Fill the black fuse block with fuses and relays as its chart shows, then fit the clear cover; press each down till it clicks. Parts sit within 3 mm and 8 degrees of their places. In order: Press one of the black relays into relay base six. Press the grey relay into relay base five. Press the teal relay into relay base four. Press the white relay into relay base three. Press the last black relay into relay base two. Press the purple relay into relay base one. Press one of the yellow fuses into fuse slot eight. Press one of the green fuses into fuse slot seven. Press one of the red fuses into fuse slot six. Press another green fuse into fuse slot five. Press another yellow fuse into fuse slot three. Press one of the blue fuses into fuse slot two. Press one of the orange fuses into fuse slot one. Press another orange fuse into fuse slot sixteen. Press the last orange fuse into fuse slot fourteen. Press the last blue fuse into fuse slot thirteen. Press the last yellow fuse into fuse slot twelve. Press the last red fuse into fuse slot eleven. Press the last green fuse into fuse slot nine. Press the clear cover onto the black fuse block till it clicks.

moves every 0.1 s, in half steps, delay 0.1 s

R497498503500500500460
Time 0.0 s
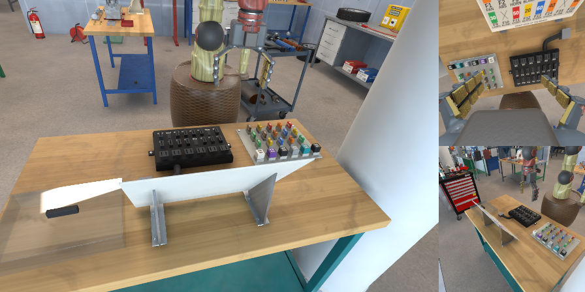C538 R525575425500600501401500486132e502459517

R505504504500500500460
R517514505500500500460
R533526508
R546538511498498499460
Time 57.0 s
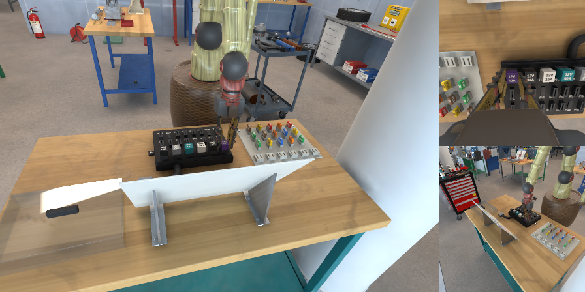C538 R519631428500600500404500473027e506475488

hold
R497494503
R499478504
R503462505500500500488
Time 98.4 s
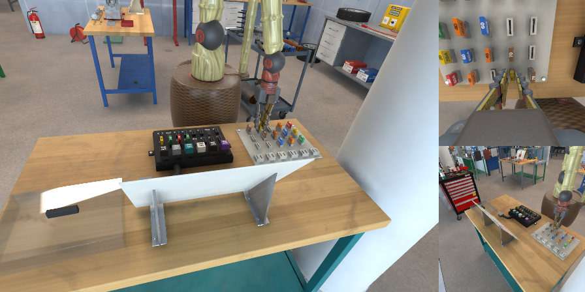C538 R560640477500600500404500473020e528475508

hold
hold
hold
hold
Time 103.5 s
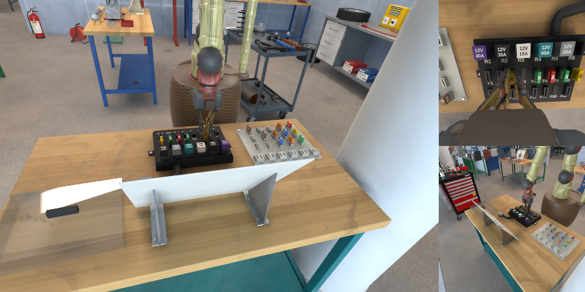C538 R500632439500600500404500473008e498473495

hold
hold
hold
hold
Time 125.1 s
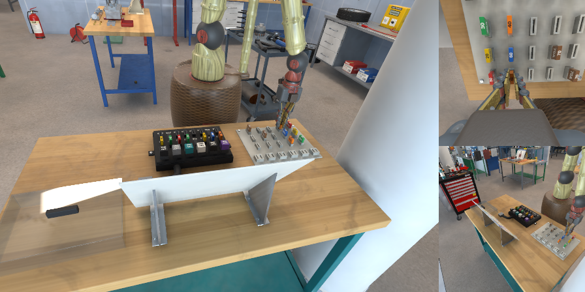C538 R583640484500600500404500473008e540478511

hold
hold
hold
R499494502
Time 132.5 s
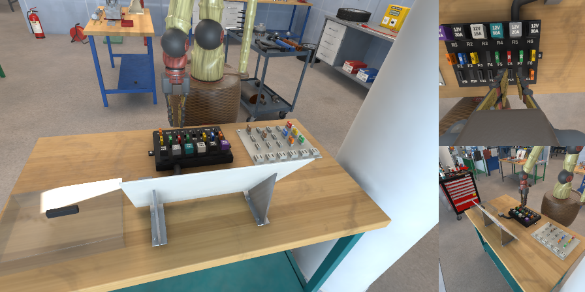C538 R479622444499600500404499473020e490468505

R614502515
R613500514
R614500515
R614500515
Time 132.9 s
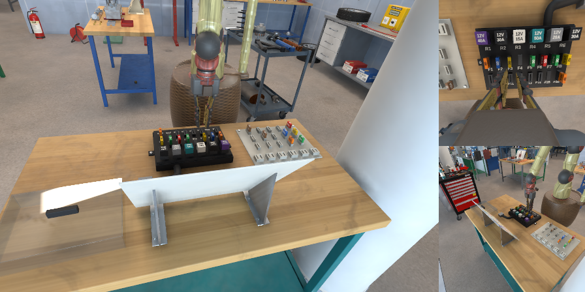C538 R503623447498600500404498473020e499467508

R613502514
R613500514
R613500514
R613500514
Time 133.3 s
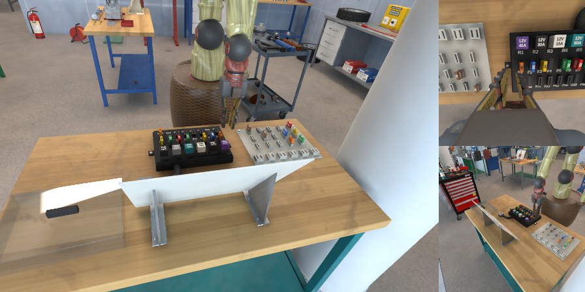C538 R527623450498600500404498473020e507468507

R613500514
R613500514
R613500514
R612500515
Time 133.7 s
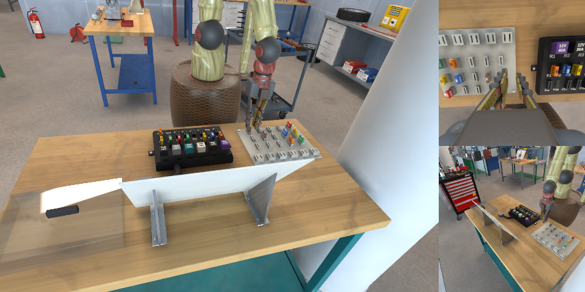C538 R551624453498600500404498473020e518470506

R613500514
R613502514
R613504514501500496500
R609510513
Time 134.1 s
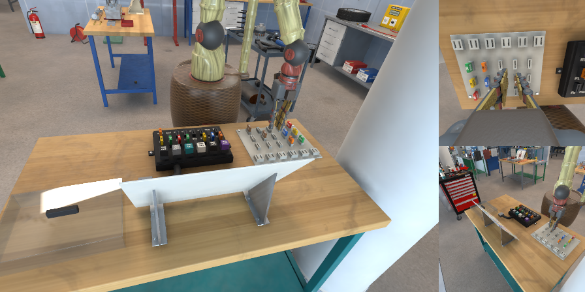C538 R575625456498600500404498473020e529474504

R591522511
R569536510
R537538506
R514532502
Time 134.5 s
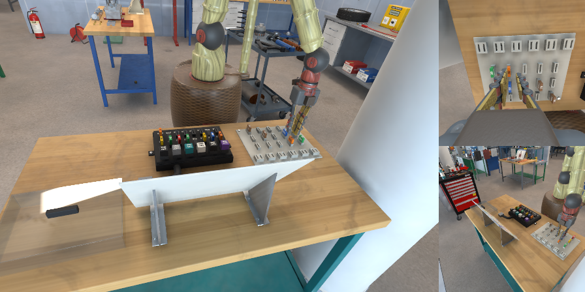C538 R591632458498600500404498473020e540480501

R502518501
hold
hold
hold
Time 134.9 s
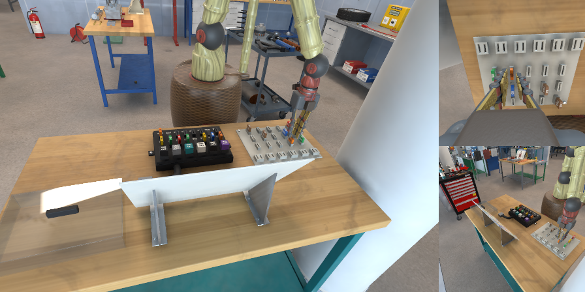C538 R591634458499600500404500473020e542481500

hold
hold
R496496502
hold
R496496502
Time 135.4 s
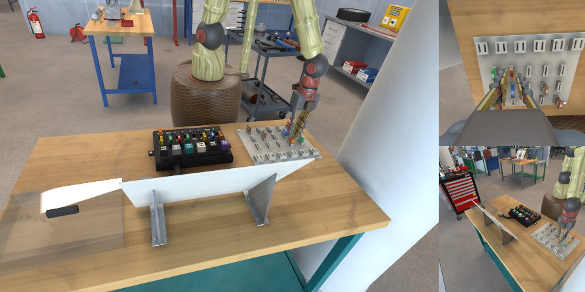C538 R591634458500600500404500473020e541481500

hold
hold
R499510502
R499524502
R499528502
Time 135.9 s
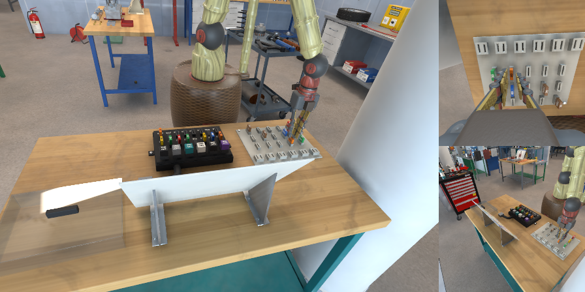C538 R591636458500600500404500473020e543483498

R499520502
R497508503
R497500503
hold
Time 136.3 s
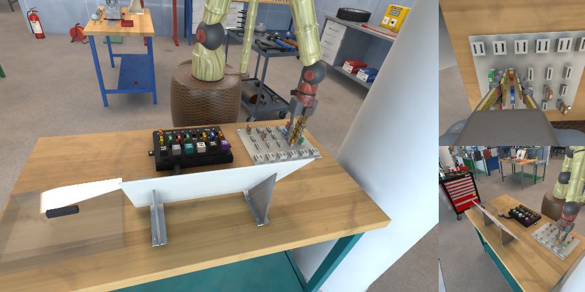C538 R591640458499600500404500473020e544484497

R497496503498500499480
hold
hold
hold
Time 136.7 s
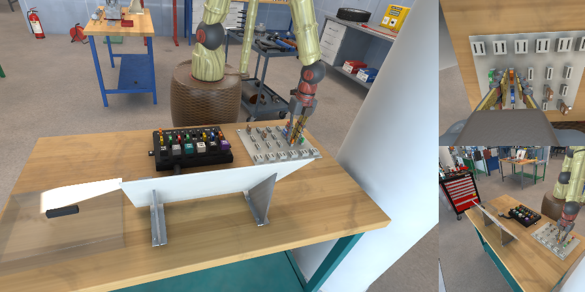C538 R591640458500600500404500473020e544484497

hold
hold
hold
hold
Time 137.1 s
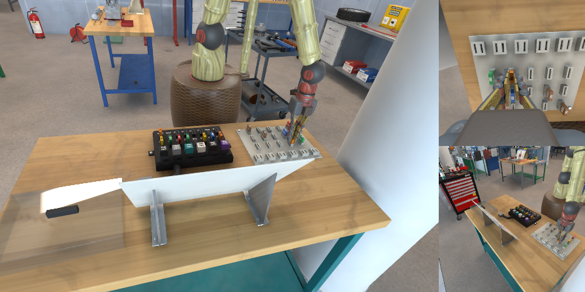C538 R591640458500600500404500473008e544484497

hold
hold
R499494502
R499478502
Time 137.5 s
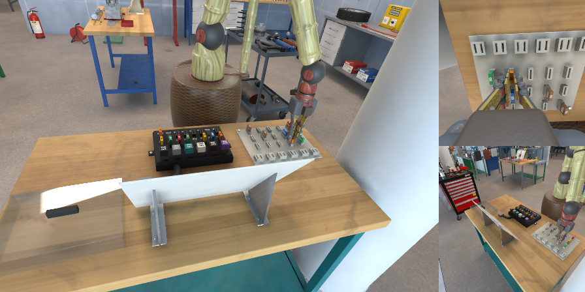C538 R591640458500600500404500473008e544484498

R497460500
R494436500
R486422501
R459424498
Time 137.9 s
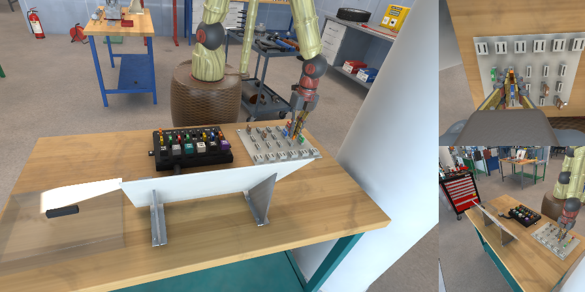C538 R590631457500600499404500473008e538478502

R429438496502500501500
R403460492
R389480490
R382494489
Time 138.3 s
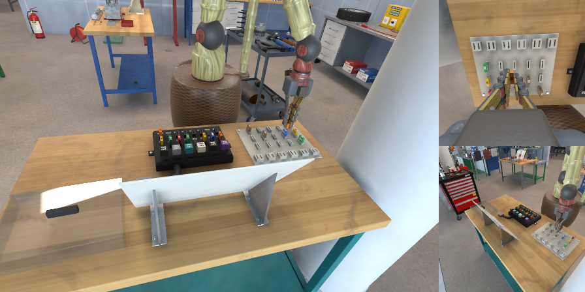C538 R575620456501600500404501473008e524470507

R380498491
R382500492
R383498491
R380498491
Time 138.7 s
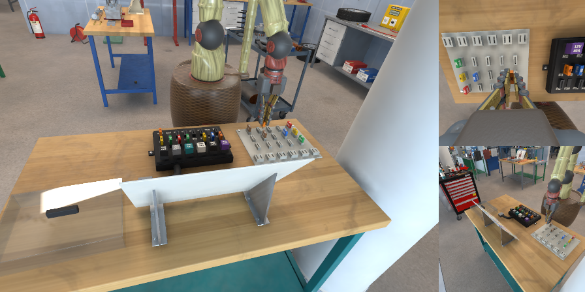C538 R550620454502600500404502473008e513468510

R380498491
R380500491
R382500489499500504500
R382498492
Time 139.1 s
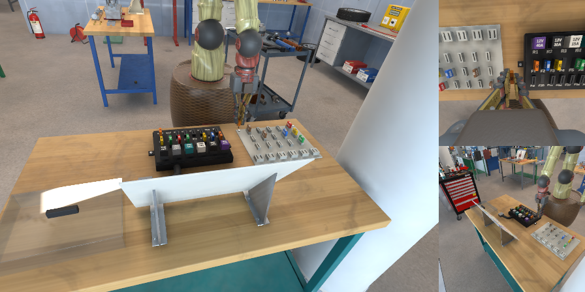C538 R526620451502600500404502473008e504466512

R382498492
R380498491
R380498491
R382498489
